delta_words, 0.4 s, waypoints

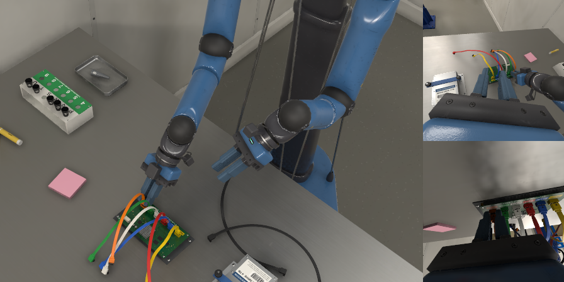R -118 1550 1076, -42 79 -45, 74 0 -68, 13. L 75 1318 1000, -75 58 -32, -39 0 92, 25. Camera 1589, 3 77 64, 100 -4 0

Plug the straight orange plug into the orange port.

R right 2 down 17 away 2 tipaway 1 tipright 1 close 13 L left 1 down 1 near 1 tipaway 0
